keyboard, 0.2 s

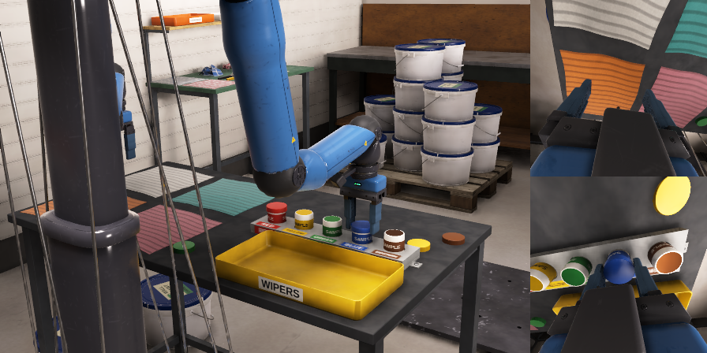R 210 570 1433, 0 100 0, 81 0 -59, 52. L -440 488 1851, 0 100 0, 80 0 -60, 94. Base. Camera 1485, -1 30 96, 100 3 0

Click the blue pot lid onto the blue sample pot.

R> w1 z14
